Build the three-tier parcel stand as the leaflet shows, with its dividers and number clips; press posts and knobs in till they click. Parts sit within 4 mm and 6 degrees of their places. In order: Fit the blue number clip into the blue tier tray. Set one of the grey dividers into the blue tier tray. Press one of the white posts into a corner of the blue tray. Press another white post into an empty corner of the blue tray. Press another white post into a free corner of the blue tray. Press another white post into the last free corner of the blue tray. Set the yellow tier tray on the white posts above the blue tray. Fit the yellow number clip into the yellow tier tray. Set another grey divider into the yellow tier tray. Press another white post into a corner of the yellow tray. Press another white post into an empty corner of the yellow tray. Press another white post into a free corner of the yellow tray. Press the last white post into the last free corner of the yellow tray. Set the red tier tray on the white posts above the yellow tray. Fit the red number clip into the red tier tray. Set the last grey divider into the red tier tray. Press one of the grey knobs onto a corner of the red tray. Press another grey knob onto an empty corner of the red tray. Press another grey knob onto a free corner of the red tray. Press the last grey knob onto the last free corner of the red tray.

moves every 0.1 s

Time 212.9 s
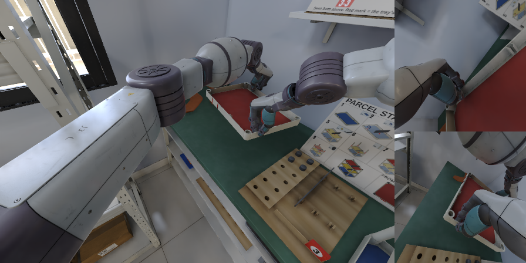C542 R555590354509600497465506594000t522548653i530565654m506565654e649495269 L578593439497593536407510465000t522451653i534434655m509433654e477542330 E499542

hold
hold
hold
B498501496
B492505484
Lt501479492 B483511466
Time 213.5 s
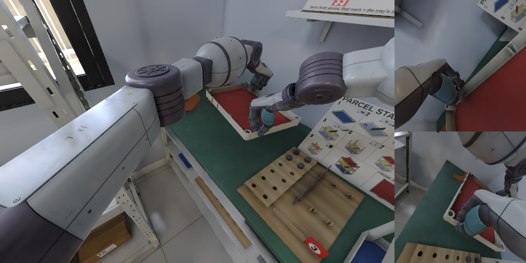C543 R554591353509600496465506594000t522548653i530565654m506565654e649495270 L577594439497593535407510465000t522451653i534434655m509433654e476542330 E499542

R501498497500500501500 B475517448
B469522435
L501494494502500501500 B466524429
B466524429
B469522436
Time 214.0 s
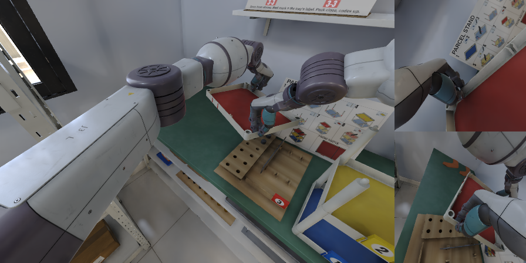C542 R555590354508600497465505594000t522547653i530565654m506565654e649496275 L578593440496593537407510465000t521451653i534434655m509433654e475542332 E499542

B475518447
B482512463
R499501503 B491506481
hold
hold
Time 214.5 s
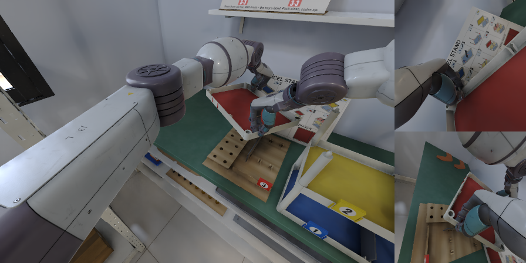C542 R555590354508600497465505594000t522548653i530565654m506565654e650496269 L578593439496593537407510465000t521451653i534435655m509433654e477542331 E499542

hold
hold
hold
hold
hold
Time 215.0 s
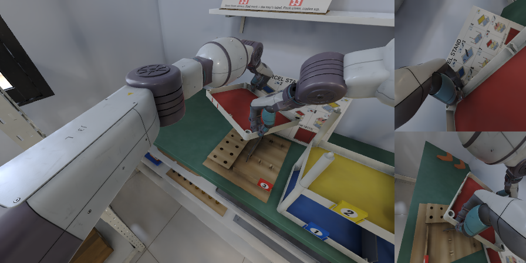C542 R555590354508600497465506594000t522548653i530565654m506565654e650496269 L578593439496593537407510465000t521451653i534434655m509433654e477542331 E499542

hold
hold
hold
R500505499 L501506499500500501500
R501512499500501501500 L502513499
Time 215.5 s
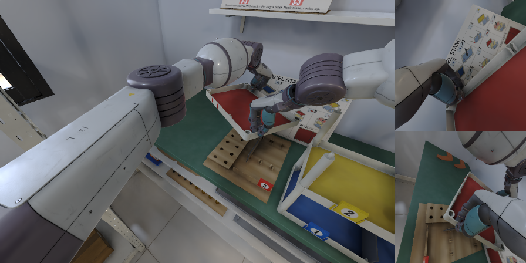C542 R555592354508600497465506594000t522548653i530565654m506565654e650496269 L578595439496593536407510465000t521451653i534435655m509433654e478542331 E499542

R502517500500501502500 L504519499500501502500
R502516501 L503518501
R501513500500500502500 L504514499
R500508500 L501508499501500501500
R500503500 L500503499
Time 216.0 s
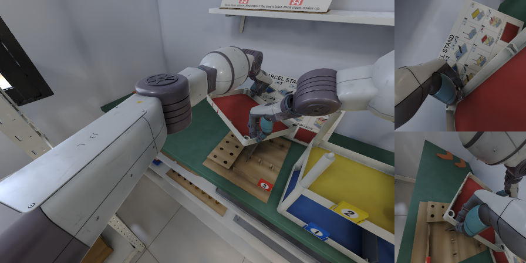C543 R555598354505600497466505594000t522548653i530565654m506565654e650500270 L579602439495593537406508466000t521451653i534435655m509433654e481547329 E499542

hold
hold
L500499500
hold
hold
hold
